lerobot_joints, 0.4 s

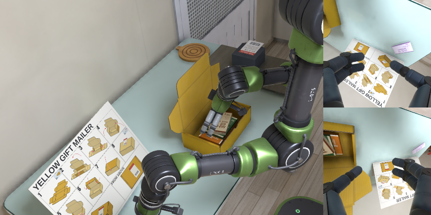R joints -59 10 96 -35 -108 -48, 401 167 216, 32 32 -89, -29 93 23, 60, tips 0 -39 138, 12 38 139, -12 38 139. L joints 55 1 109 1 -87 -123, 385 522 224, 44 -34 -83, -15 89 -44, 47, tips 0 33 129, 12 -32 131, -12 -32 131. Torso joints 735. Base. Camera -109 933 1114, 51 -56 -65, -81 -57 -14
{"right_j1.pos": -59.1, "right_j2.pos": 10.2, "right_j3.pos": 95.9, "right_j4.pos": -35.2, "right_j5.pos": -107.7, "right_j6.pos": -47.8, "right_grip.pos": 48, "right_thumb_x.pos": 0.0, "right_thumb_y.pos": -39.3, "right_thumb_z.pos": 137.9, "right_index_x.pos": 11.5, "right_index_y.pos": 37.9, "right_index_z.pos": 139.0, "right_middle_x.pos": -11.5, "right_middle_y.pos": 38.3, "right_middle_z.pos": 139.0, "left_j1.pos": 55.4, "left_j2.pos": 1.1, "left_j3.pos": 108.7, "left_j4.pos": 1.1, "left_j5.pos": -86.8, "left_j6.pos": -123.2, "left_grip.pos": 38, "left_thumb_x.pos": 0.0, "left_thumb_y.pos": 32.9, "left_thumb_z.pos": 129.4, "left_index_x.pos": 11.5, "left_index_y.pos": -31.8, "left_index_z.pos": 130.8, "left_middle_x.pos": -11.5, "left_middle_y.pos": -31.7, "left_middle_z.pos": 131.0, "t1.pos": 735.0, "forward.pos": 0.0, "left.pos": 0.0, "turn_left.pos": 0.0}

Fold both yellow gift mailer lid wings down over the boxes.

{"right_j1.pos": -43.0, "right_j2.pos": 0.2, "right_j3.pos": 108.0, "right_j4.pos": -15.0, "right_j5.pos": -105.1, "right_j6.pos": -39.9, "right_grip.pos": 45, "right_thumb_x.pos": 0.0, "right_thumb_y.pos": -37.5, "right_thumb_z.pos": 136.4, "right_index_x.pos": 11.5, "right_index_y.pos": 38.2, "right_index_z.pos": 138.4, "right_middle_x.pos": -11.5, "right_middle_y.pos": 37.6, "right_middle_z.pos": 137.6, "left_j1.pos": 56.3, "left_j2.pos": -4.8, "left_j3.pos": 108.9, "left_j4.pos": 14.4, "left_j5.pos": -88.1, "left_j6.pos": -103.9, "left_grip.pos": 38, "left_thumb_x.pos": 0.0, "left_thumb_y.pos": 33.3, "left_thumb_z.pos": 129.4, "left_index_x.pos": 11.5, "left_index_y.pos": -31.9, "left_index_z.pos": 130.9, "left_middle_x.pos": -11.5, "left_middle_y.pos": -31.6, "left_middle_z.pos": 131.0, "t1.pos": 735.0, "forward.pos": 0.0, "left.pos": 0.6, "turn_left.pos": 0.0}
